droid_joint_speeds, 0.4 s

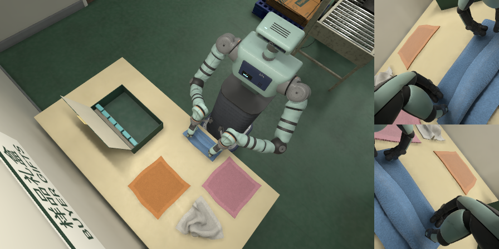R joints 39 14 -25 101 56 -123 75, 499 -84 38, -20 -2 -98, 97 11 -20, 12, tips 13 28 104, 18 52 105, 3 53 105. L joints 49 31 -43 100 68 -106 79, 505 87 38, -20 4 -98, -96 20 20, 13, tips 13 -28 104, 18 -52 105, 4 -54 105. Torso joints 237. Base. Camera 949 142 1257, -35 -22 -91, -65 75 7

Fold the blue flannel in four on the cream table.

[-0.06, 0.05, -0.09, -0.04, -0.18, 0.27, -0.10, 0.94, 0.000, 0.007, -0.002, 0.000, -0.004, 0.000, 0.001, -0.003, -0.001, -0.07, -0.02, -0.05, -0.04, -0.19, 0.16, -0.08, 0.96, 0.001, -0.008, -0.002, 0.000, 0.008, 0.001, 0.001, 0.005, -0.001, 0.000, 0.000, 0.000, 0.000]
